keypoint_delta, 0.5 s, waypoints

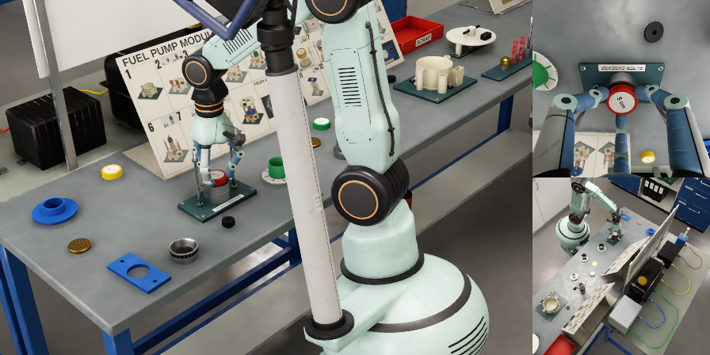R -153 839 1429, 0 100 0, -97 0 -24, 43, tips 0 -29 146, 26 15 146, -26 15 146. Base. Camera 910, -3 51 86, 100 5 0

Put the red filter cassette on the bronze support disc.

R500500500529500507471500493t500484500i513507500m487508500 B500500500
